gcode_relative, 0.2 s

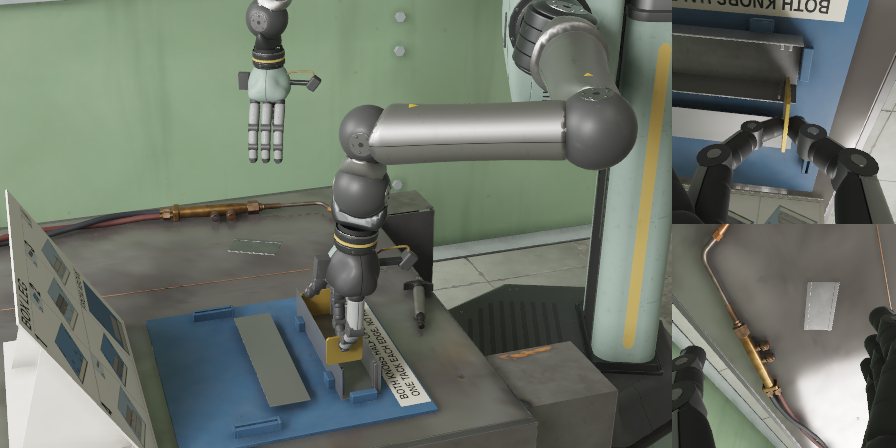R 558 -3 654, 0 0 -100, 0 100 0, 126, tips 0 -75 145, 23 74 147, 0 74 147, -23 74 147. L 368 551 570, 12 -3 -99, -38 92 -7, 0, tips 0 10 146, 23 -104 128, 0 -6 145, -23 -103 129. Base. Camera 238 1800 1330, 10 -90 -42, -99 -11 -1

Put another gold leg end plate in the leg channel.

T2 G91 G1 X-13.6 Y-12.0 Z-1.0 A0.1 B0.4 C0.0 S0.0
